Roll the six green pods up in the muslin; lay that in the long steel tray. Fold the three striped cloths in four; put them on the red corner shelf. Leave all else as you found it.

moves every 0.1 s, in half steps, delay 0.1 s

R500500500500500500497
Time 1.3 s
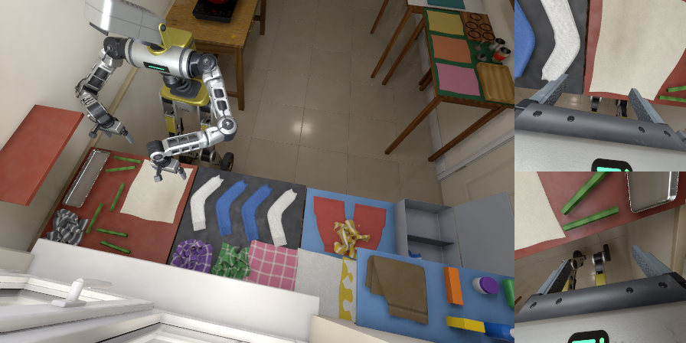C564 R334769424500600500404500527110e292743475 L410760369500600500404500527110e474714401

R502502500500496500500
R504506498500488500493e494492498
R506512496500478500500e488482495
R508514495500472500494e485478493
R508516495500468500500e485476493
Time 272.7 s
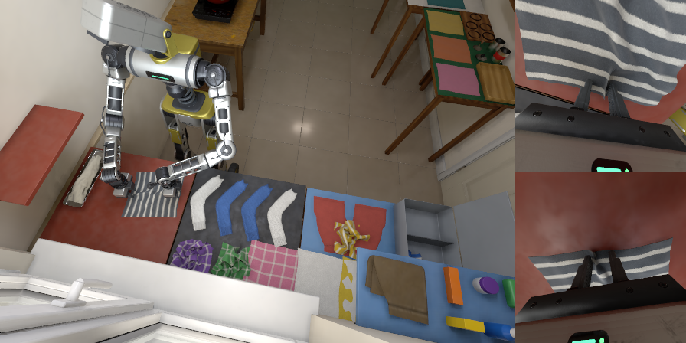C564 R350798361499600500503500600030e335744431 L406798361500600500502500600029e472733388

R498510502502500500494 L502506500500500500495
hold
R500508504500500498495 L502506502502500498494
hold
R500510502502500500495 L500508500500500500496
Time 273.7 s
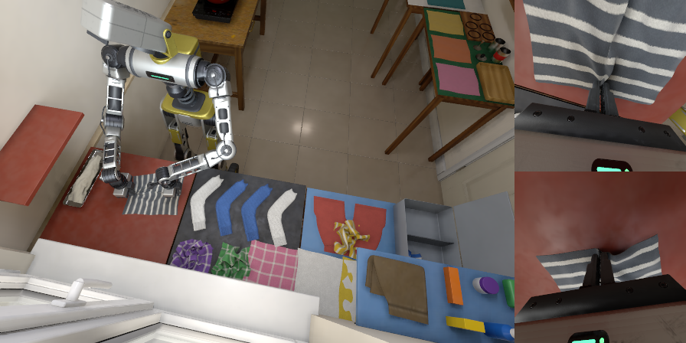C564 R350798361500600500502500600004e335744431 L406798361500600500502500600005e472733388

L502508500
hold
hold
L502506500
hold
hold
hold
hold
L502508500
hold
hold
L502506500
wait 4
L502508500
hold
hold
L502506500
hold
hold
hold
L502508500
hold
hold
L502506500
hold
hold
hold
L502508500
hold
hold
L502506500
hold
hold
hold
L502508500
hold
hold
L502506500
hold
hold
hold
L502508500
hold
hold
L502506500
hold
hold
R498504504 L504500500500500498500
R496496504 L504492500
R496484502 L504482500
R498472500498502500500 L504472500498500498500
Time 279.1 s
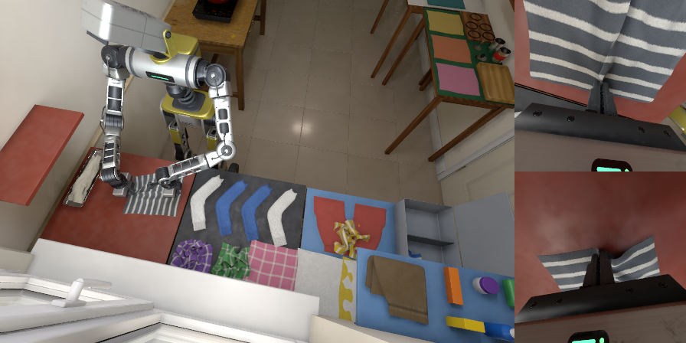C564 R350797361500600501502499600004e335744431 L407797361500600500502500600002e473733388

R498460498490502501500 L504462498490500499500
R496454496484500501500 L502452494482500499500
R498450494480500499500 L502448494480500499500
R499446492478500500500 L501448492478500500500
R499446490476500502500 L501446490476500500500
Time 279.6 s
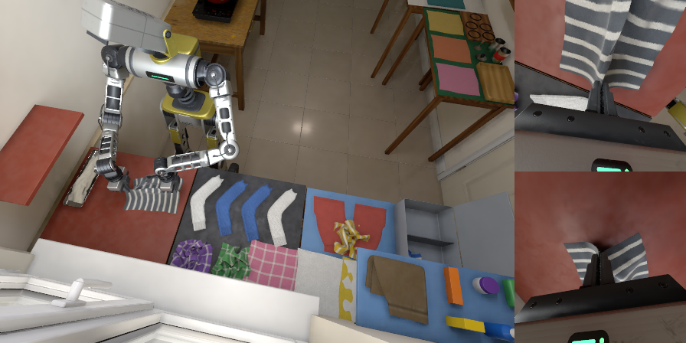C564 R350785360500599487503513599004e332745435 L407785360500599487503513599002e476730386

R497446486474500502500 L501446488474500500500
R497448482472500502500 L501446484472500500500
R499448482470500500500e483500517 L501448482470500500500
R499458486476500500500 L501458484474500500500
R499472490484500501500 L499472490482500501500
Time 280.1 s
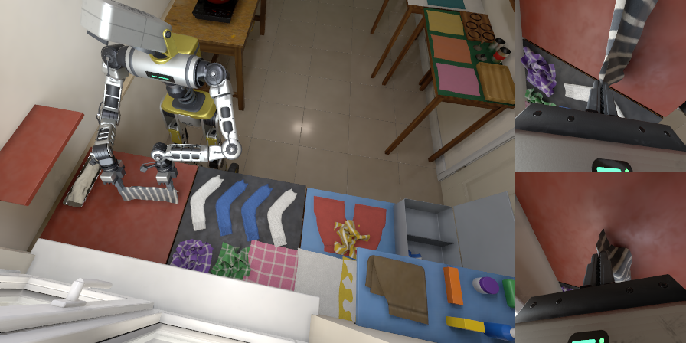C564 R349770356499592462503538592004e328746440 L407770356499592461503539592002e479726384

R500486494490500501500 L500486494
hold
hold
hold
hold
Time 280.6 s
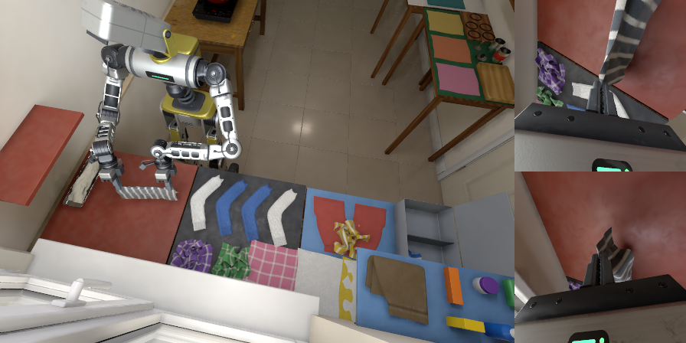C564 R349767355499590456503544590004e327746441 L407767355499590457502543590002e479725383

hold
hold
hold
hold
hold
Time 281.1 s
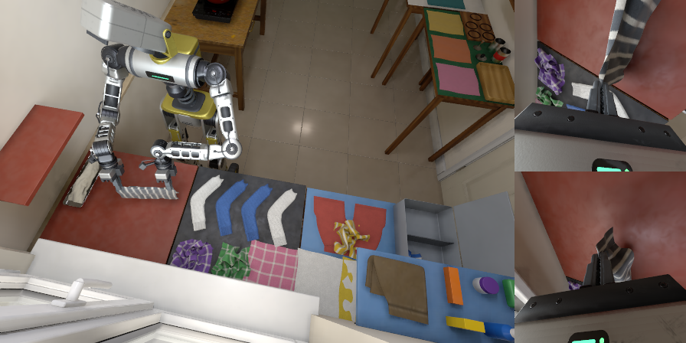C564 R349767355499590457503543590004e327746441 L407767355499590457502543590002e479725383

hold
hold
hold
hold
hold
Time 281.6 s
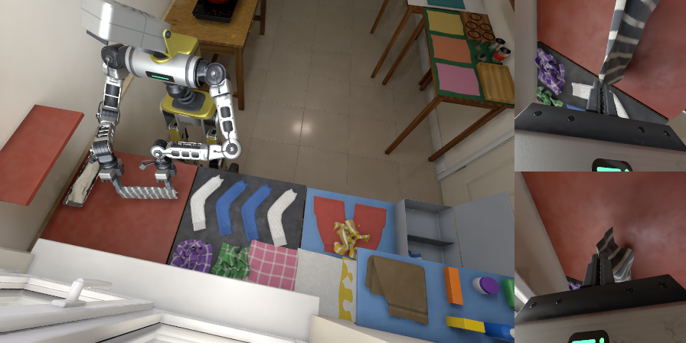C564 R349767355499590457503543590004e327746441 L407767355499590457502543590002e479725383

hold
hold
R499500516 L501500516
R501500534 L503500536498500498500
R500498552 L504500554
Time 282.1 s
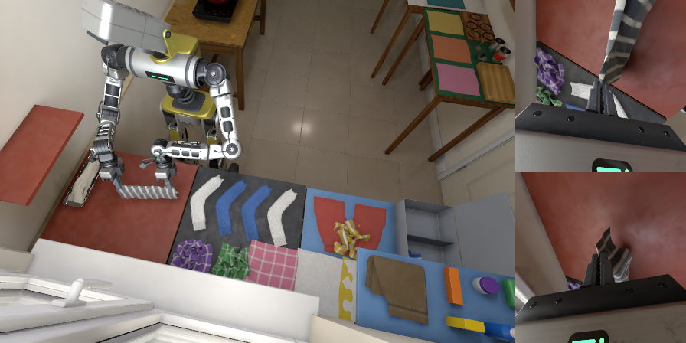C564 R349767357499590457503543590004e326747442 L407767357499590456503544590002e479725384

R501498564500502502500 L503498564
R501498568 L503500570
R499498568e480506552 L503500570
R499504562504500500500e481502547 L503504562504498500500e490514507
R500510550506500500500e489502535 L502510550506498500500
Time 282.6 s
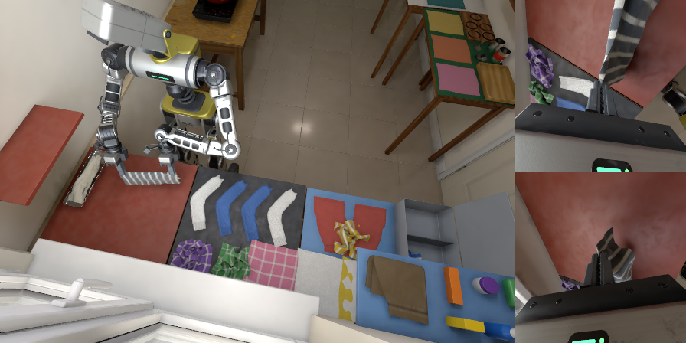C564 R350767375498590457503543590004e323749455 L408767375499590456503544590002e478729386

R499518516510500501500 L501518516510500499500
R499524482514500501500 L501524482514500499500
R499526466516500499500 L501528466514500499500
R497528466514500499500 L501528464514500499500
R497528466514500501500 L499528464514500499500
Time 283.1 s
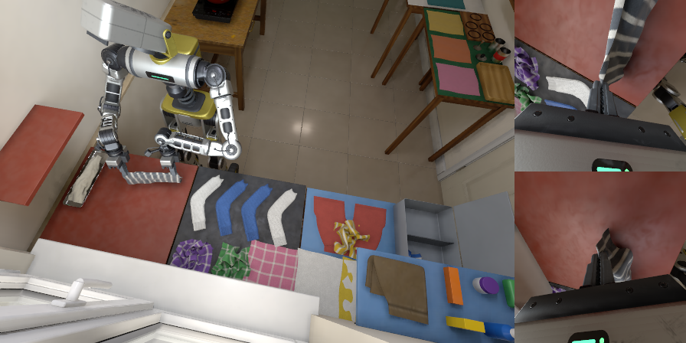C564 R350772374499594467503533594004e323750454 L408773375500594466502534594002e479731387

R497530466514500501500 L499530464514500499500
R497532466514500501500 L499532464514500499500
R499532466514500499500 L499532464514500499500
R497530466514500499500 L499532464514500501500
R498530468512500501500 L499532464514500501500
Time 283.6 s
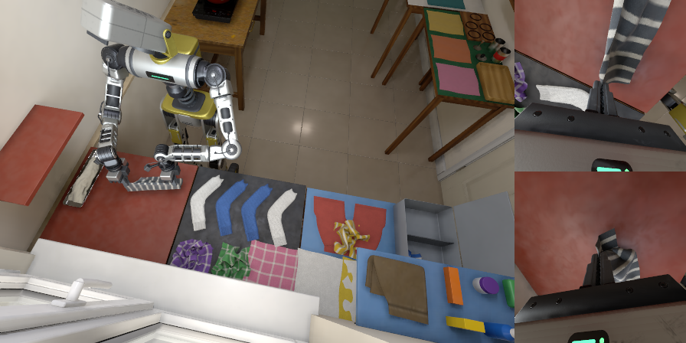C564 R350781365499598481503519598004e328748443 L407781366501598479502521598002e479730387

R500528468512500501500 L499528466514500499500
R498526470512500499500 L499526466512500499500
R498524470510500499500 L499524466510500501500
R500524470510500501500 L500524468510500501500
R500524470510500501500 L500522470510500499500
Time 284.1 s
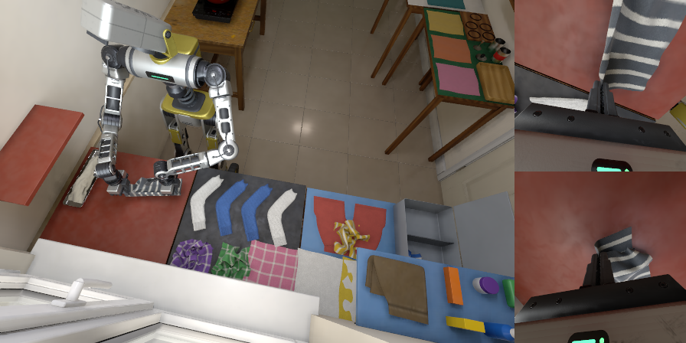C564 R349789357500600492503508600004e333744432 L407789357501600491502509600002e475730386

R498522470510502499500 L500522470510500499500
R498522470510500499500 L500522470510500499500
R500522472510500499500 L500522472510500501500
R498518478508500501500 L500518478508500499500
R499510486504500502500 L499512484506500500500
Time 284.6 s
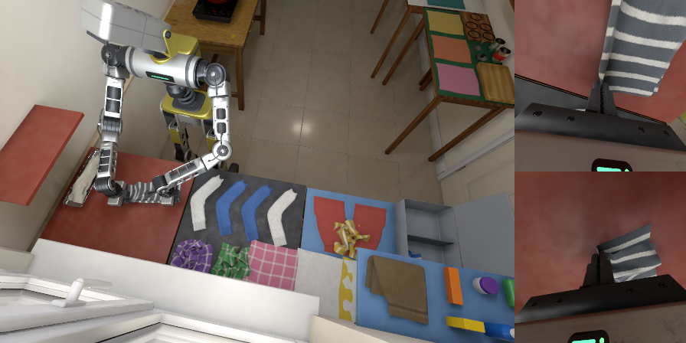C564 R349795349500600503503497600004e340736420 L407795349501600501502499600002e469729385

R500504494 L499504492
R500502498
L502500500
hold
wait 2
R498500498498500500505 L500500498498500500510
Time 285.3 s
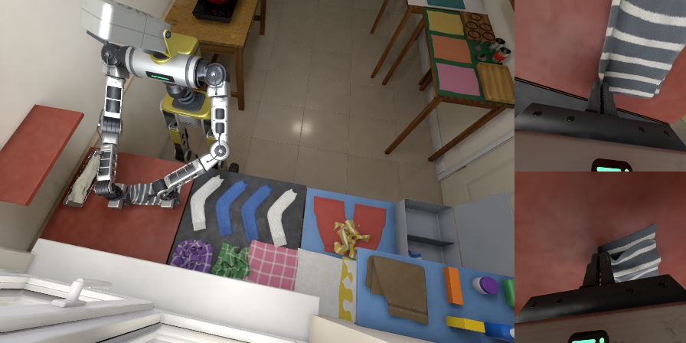C564 R349796347499600504503496600004e342733416 L407796347501600503503497600002e466729385

R500500496496500498517 L500500494496500500519
R499500492494500498500 L499500490496500500500
R501500488494500498514 L499498486496500500533
R501498486494500500500 L499496486494500500500
R501492488494500500507 L499492486494502500528
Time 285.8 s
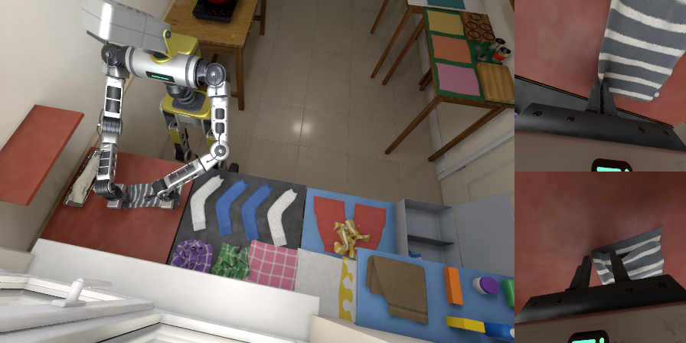C564 R349796345500600500503500600035e342733417 L407796345501600500502500600014e466729384

R499480490492500501500 L499480488492500501500
R499468492490500501500 L499468492490500501500
R500464502488498499500 L494462498490504501500
R501464514488498499500 L488464503492510499504
R502472526490498499500e469524538 L484474507496520498500
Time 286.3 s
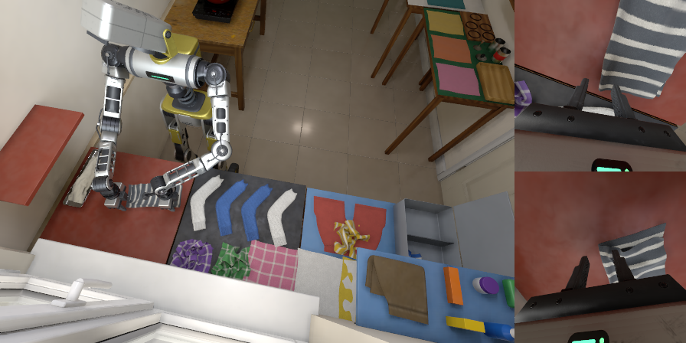C564 R349790343500600491502509600042e339736420 L406790343500600492504508600042e468727383

R503480534490496497497 L485486509500530498500
R503486540490496497500 L483490511502534498500
R505486544488496497497 L481488511502534496500
R505486546488494497500 L481490511502534496500
R503486546490494497500 L481492511502534498504
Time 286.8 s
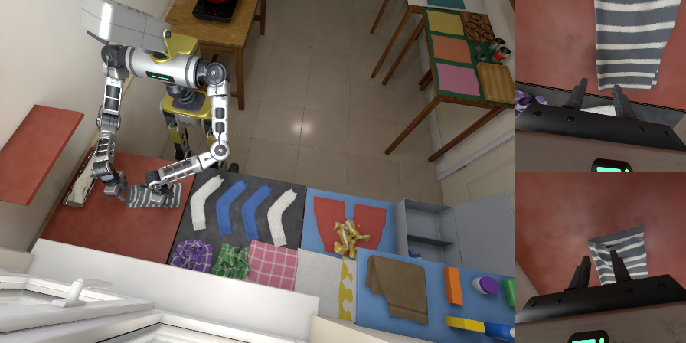C564 R350783353503598480499520598036e331743433 L402785345500600491531509595046e467724382

R503484544490496497500 L479490512502534498500
R505484544488496497495 L479490512502536496500
R505486544488496497500 L479494514502534496500e483486493
R507488544490496495500 L479496514502534498503
R513490541491494493500 L479496512500534498500
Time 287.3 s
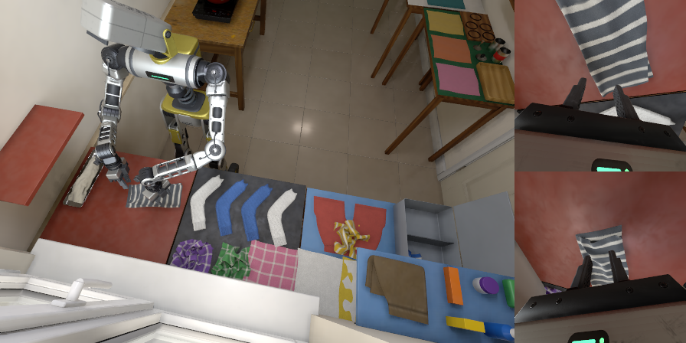C564 R351779366507595468496532595031e325749448 L396782349500600492560506580050e462722380

R519492541493494492500 L479498512500534498500
R527496538495496490500 L477500512500534498500
R533500536495498486500 L477502512500534496500
R537500535497496486500e501506536 L479504512500534496500
R539500535499496486500e501504534 L479506514500534498504
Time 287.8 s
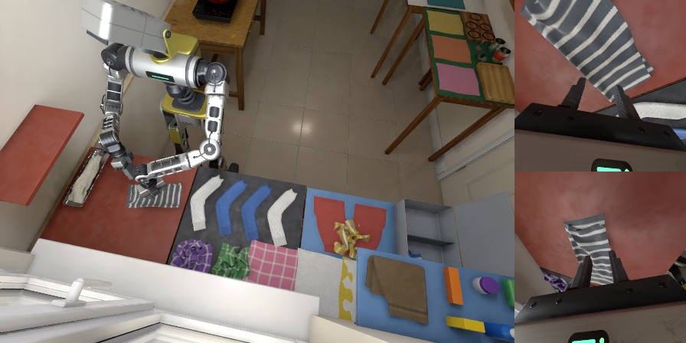C564 R357777377517591462495539592031e324751461 L390782352500600492583504555053e457720380

R541500535497496486500 L477508512500534498500
R539502537497496486500 L477508512500534498500
R539502535497496484500 L477506512498534498500
R539500535497496484500 L477506512498534498500
R539500535497496486500 L479508512500534498500
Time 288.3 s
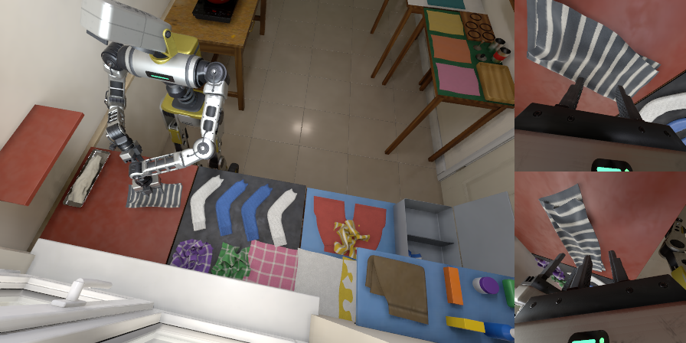C564 R368777387530587461497542591031e325753471 L383784356500600492597502525057e452720380

R537500535499496486500 L479508512500532498503
R530500528499498488500 L483504509498526498500
R519500519499498492500 L488502507498518498500
R511500509 L494502502
L498502500500502500500
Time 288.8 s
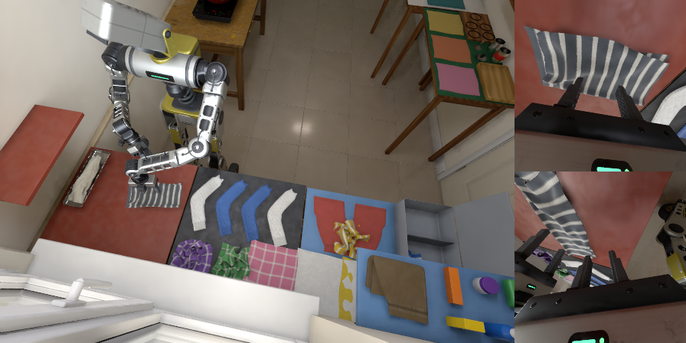C564 R377777395541582460500544590031e328753480 L379786358500600491600500498060e447719381

hold
hold
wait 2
L500506500502500500500
L500514502504500500500
L500522504506500500500
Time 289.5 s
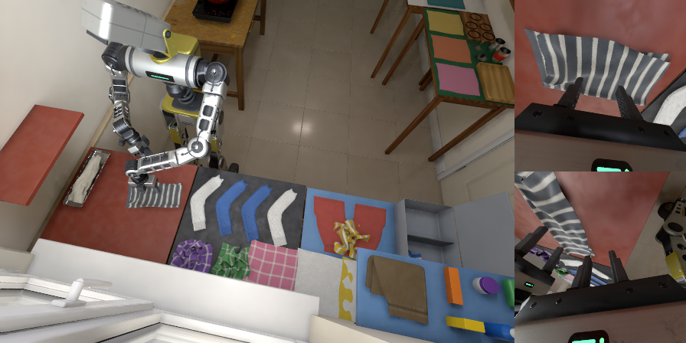C564 R377777395541582461499543590031e328753481 L378786358500600491600500497060e447719381

L500526506508498499500
L502528506508498499500
L502528506506500502500
L500522504506500502500
L500514502
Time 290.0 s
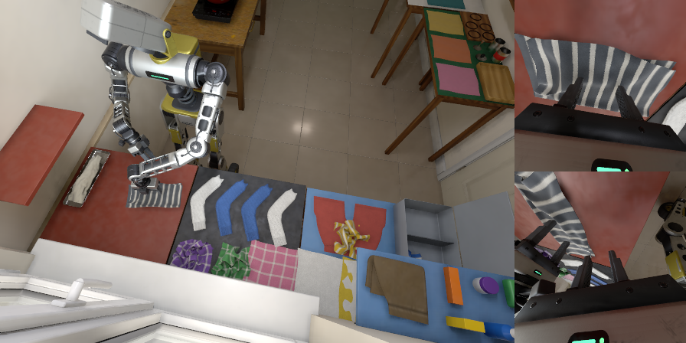C564 R377777395541582461499543590031e328753481 L379793360500600498600500498060e445722384

hold
L500502500
hold
hold
L500502500
L500506500
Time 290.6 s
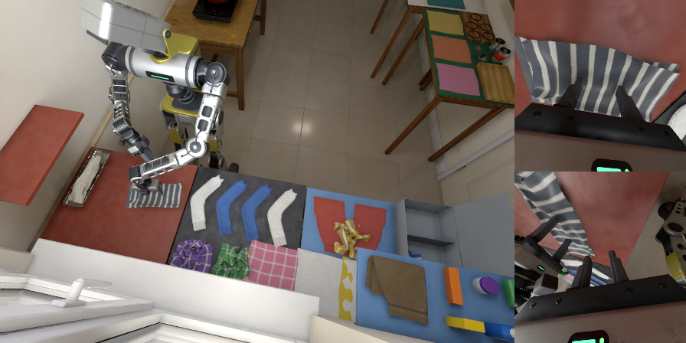C564 R377777395541582461499543590031e328753481 L379795360500600499600500498060e444723384

L500510500
hold
L500502500
L500502500500500500497
L500504500
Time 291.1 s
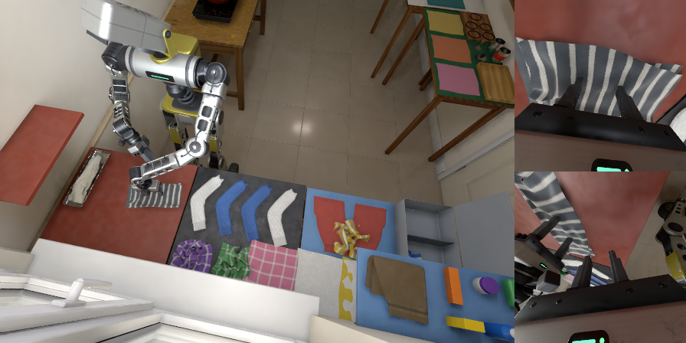C564 R377777395541582461499543590031e328753481 L379797360500600499600500498060e444724385

L500504500
L500504500500500500490
hold
L500504500
L500504500
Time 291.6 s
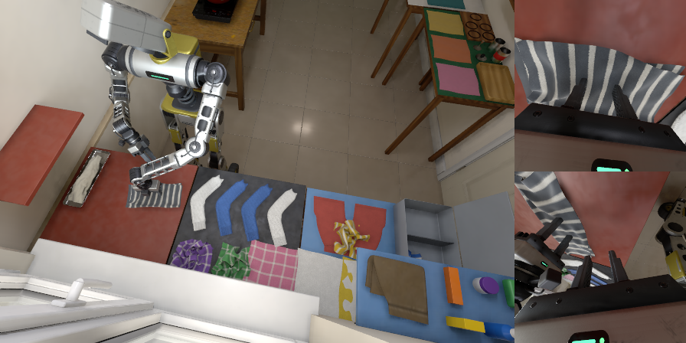C564 R377777395541582461499543590031e328753481 L379798360500600499600500498047e444724385

L502504500500498500490
L502506500500498500490
hold
hold
L500506500502500500490
L500506500502500500490
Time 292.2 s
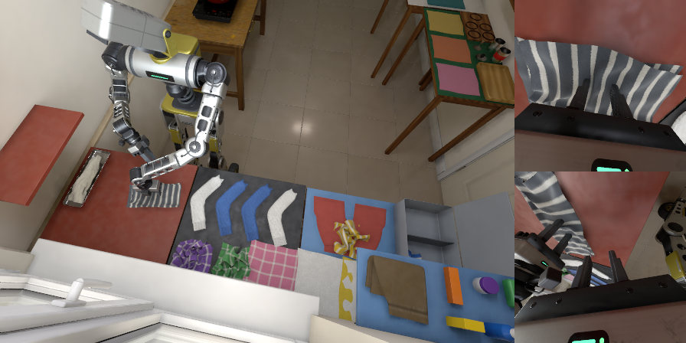C564 R377777395541582461499543590031e328753481 L378798360500600499600500499037e444724385

hold
hold
L502506502500500498490
L502506502500500498490
L502506500500500500490
L502506500
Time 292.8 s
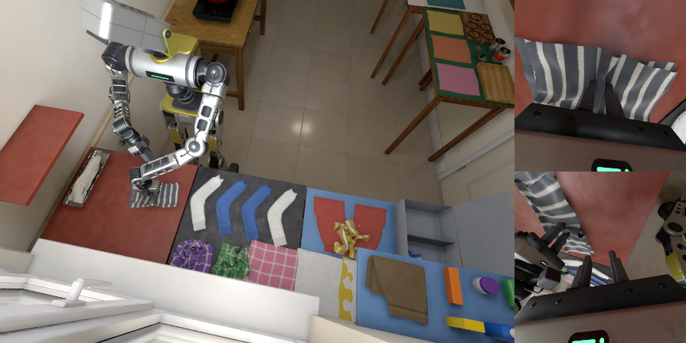C564 R377777395541582461499543590031e328753481 L378798360500600500600500499018e443724385

L502506500500500500492
L502506500500500500492
L502506500500500500494
L502508500500500498494
L504508500500500498495
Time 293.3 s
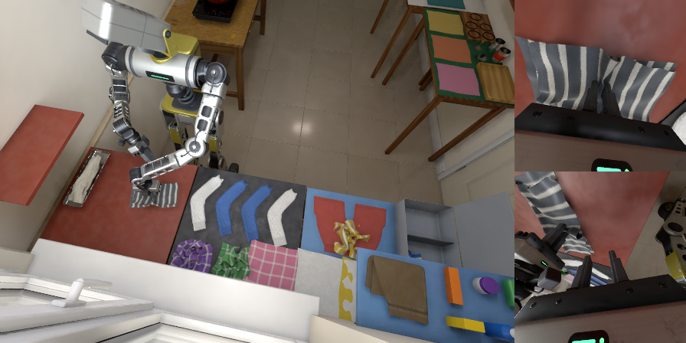C564 R377777395541582461499543590031e328753481 L378798360499600500600501498010e443724385

L504508500500500500495
L504508500500500500495
hold
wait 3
L504500500
L504490502
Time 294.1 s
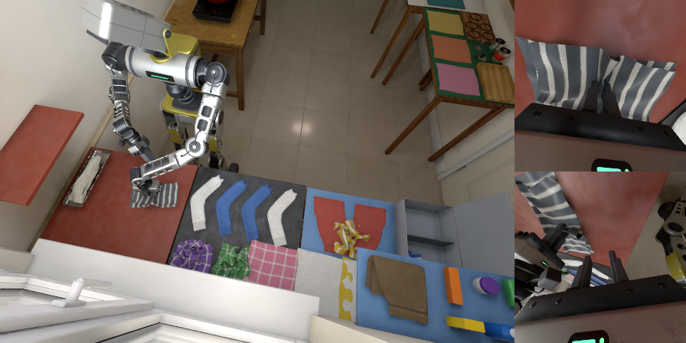C564 R377777395541582461499544590031e328753481 L378798360499600499600501498010e443724385

L502478500
L500468500
L500464500502500498500
L500464500
L500466500
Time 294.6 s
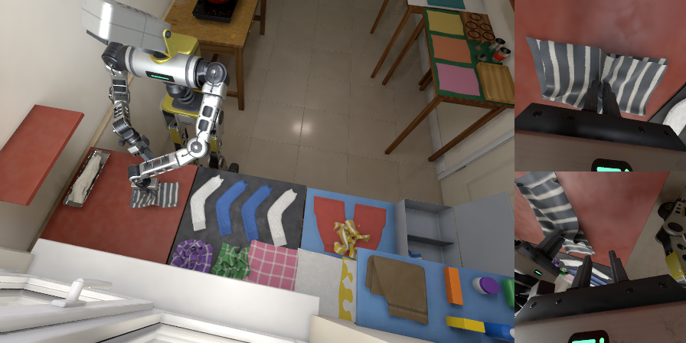C564 R377777395541582461499543590031e328753481 L379792360500600500600500498010e445722383

L502468500
L502474502
L500482502
hold
hold
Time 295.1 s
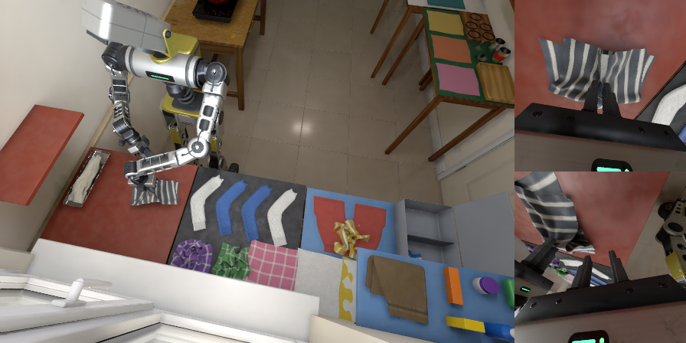C564 R377777395541582461499543590031e328753481 L379784360501600500600499498010e447719381

hold
hold
L498508500
L498518500
L500530498
L500536498500500502500
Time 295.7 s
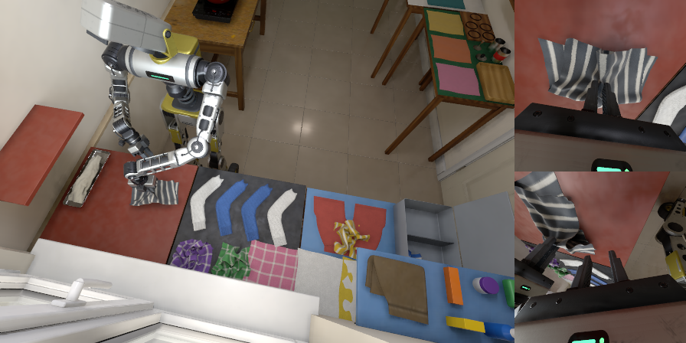C564 R377777395541582461499543590031e328753481 L379786360501600500600499498010e446720382

L498538500
L498536500
L500530500
L500520500
hold
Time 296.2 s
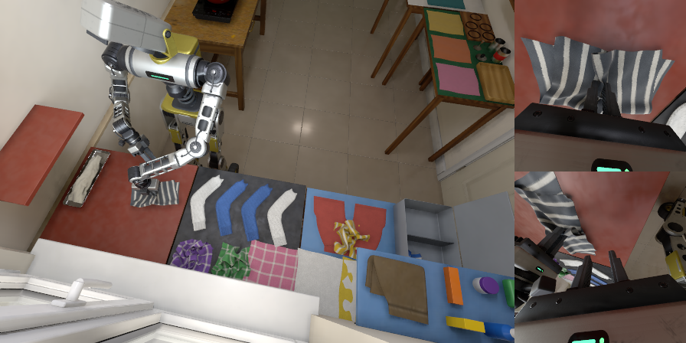C564 R377777395541582461499543590031e328753481 L379795360500600500600500498010e444723385

L500502500
hold
hold
L500504500
L500508500
hold
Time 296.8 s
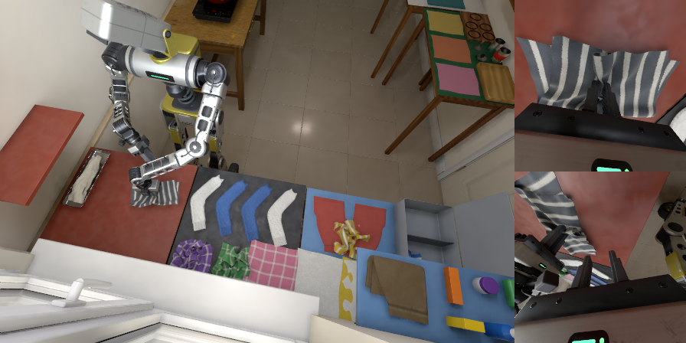C564 R377777395541582461499543590031e328753481 L379797360500600500600500498010e444724385

L500500500
L500500504
L503502512
L506502524
L508502531
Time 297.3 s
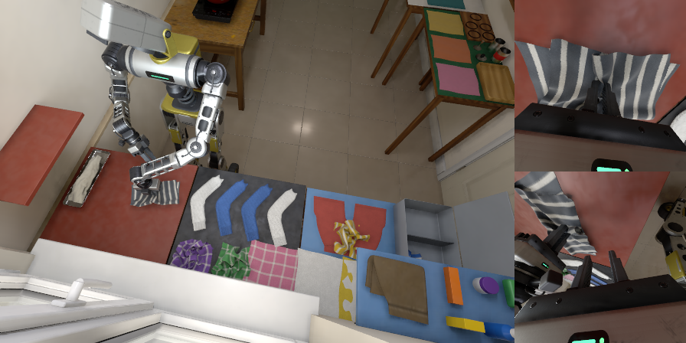C564 R377777395541582461499543590031e328753481 L379797362500600500600500499010e444725385

L508502533
L510502533
L509504535
L508504533
L508502529
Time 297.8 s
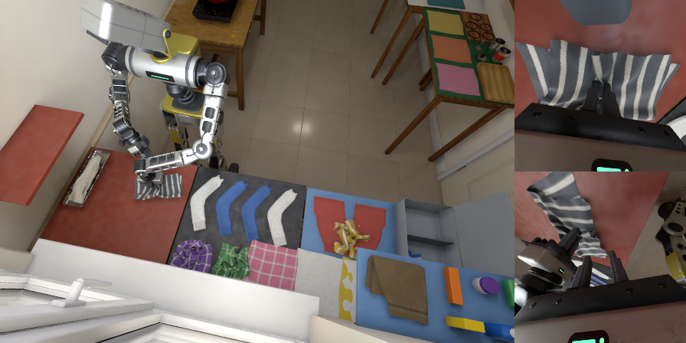C564 R377777395541582461499543590031e328753481 L381798371500600500600500498010e450727385

L506502524
L503504514500500500512
hold
L502502502
hold
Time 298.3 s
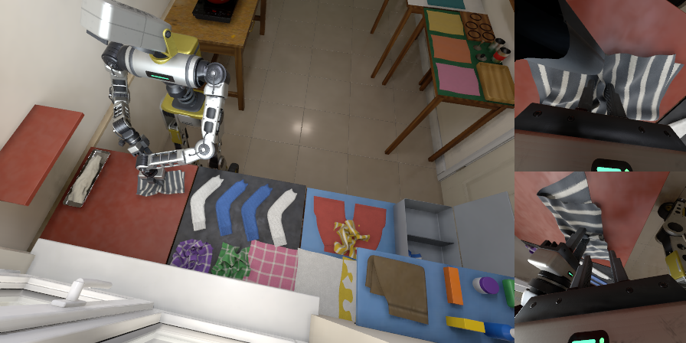C564 R377777395541582461499543590031e328753481 L382798375500600500600500498021e452729386

L500502500502500500514
L500502500
hold
L500504500
L500504500500500500515
hold
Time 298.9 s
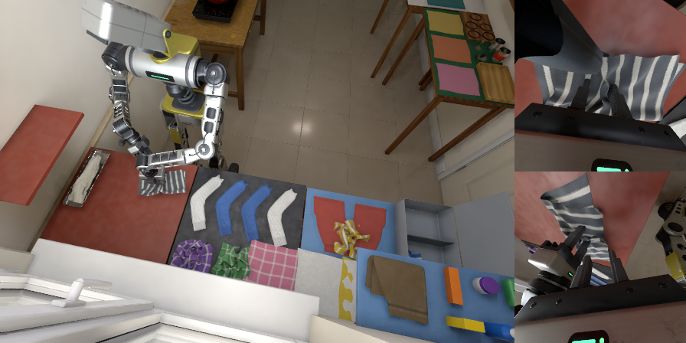C564 R377777395541582461499543590031e328753481 L382798376500600501600500498035e452729386

hold
hold
L500502500500500500514
hold
L500504500
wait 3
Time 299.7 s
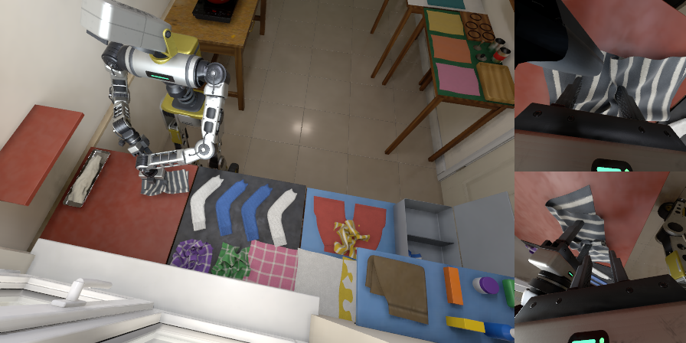C564 R377777395541582461499543590031e328753481 L382798376500600500600500498064e452729386

L500496500
L502486500500500500497
L502476498
L504470498500498500500
R498500494500500504500 L510472495500492500500
R495502488500500506500 L516478495498484500500
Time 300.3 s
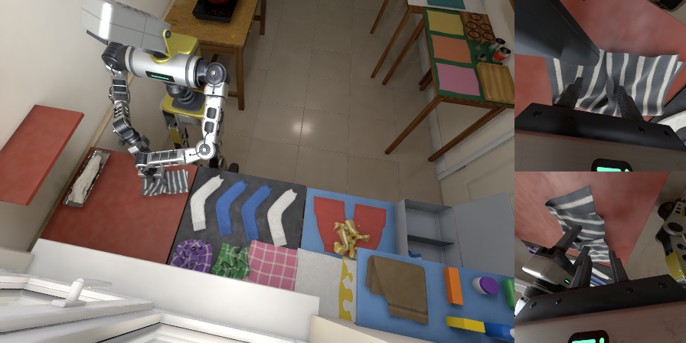C564 R377777395541582461499543590031e328753481 L383793376500600500600500499061e454727385

R491504483501500510500 L518486495500476500500
R486504479503500514500 L520492495500470500496
R484504475503502514500 L522494494500468500500
R486504475503502514503 L524494494500468500496
R486502475503500516500 L524494494500468500500
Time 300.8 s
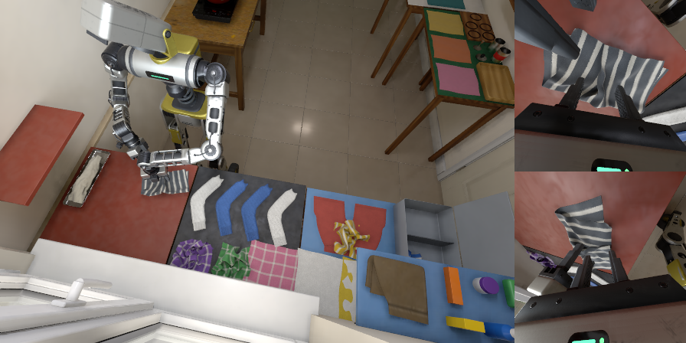C564 R374778390533586462496542591031e328754473 L388789374500600500597500522057e459727384

R484502477503500516500 L526496494500466500500
R484504477503502514500 L526496494500466500500
R486504477503502514500 L525496492500468500496
R486504475503500514500 L525496492500468500500
R486504475503500516503 L526498494500466500500
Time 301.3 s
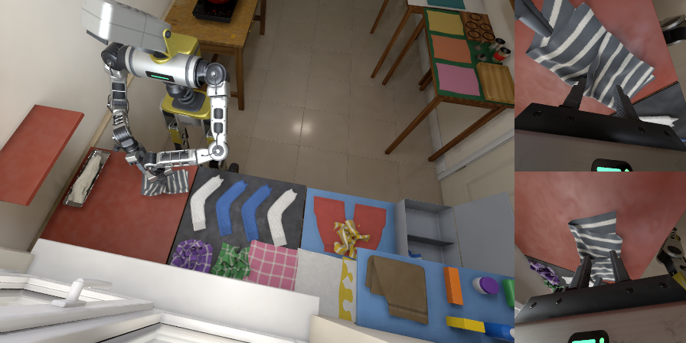C564 R370779384520591464491538592034e329754464 L395788372500600499585500552050e466729385

R488504477503500514500 L526498494500468500500
R490506477505502512500 L525498492500468500497
R492508479509508509500 L521500492500466500500
R494508478510512503500 L522502494502468500500
R496510478512514501500e513494463 L522502494500468500500
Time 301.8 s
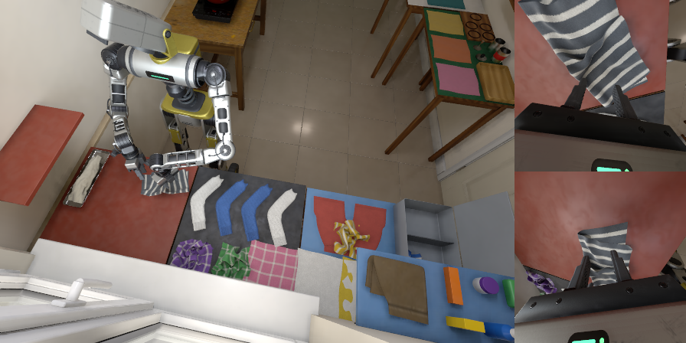C564 R367781377508595469489532594037e332753454 L402787370500600499564501577047e472730386

R497512480514514501500 L522504494500466500497
R499512480514514501500 L520504495500468500500
R501512480514514501500 L520504495500468500500
R501514480514516501500 L520504495500468500500
R499514480514516501503 L522504494500468500500
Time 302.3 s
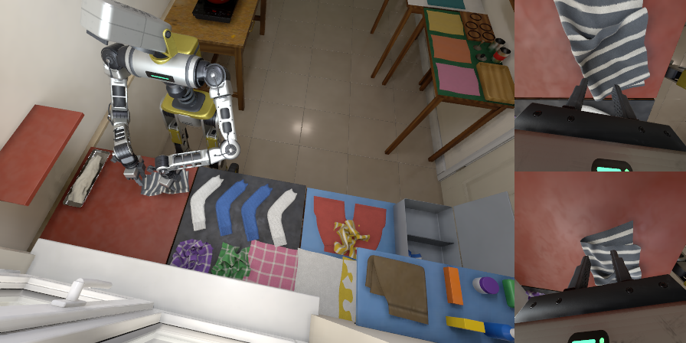C564 R366784371503598481502519598037e336752445 L408788369500600500537501593044e477732389

R499512480512514501500 L521504492500466500500
R501512480512514501500 L520504493500466500497
R501512480514514501500 L520504495500468500500
R499512480512514501500 L520504495500470500500
R501510484510510501500 L516504495500476500500
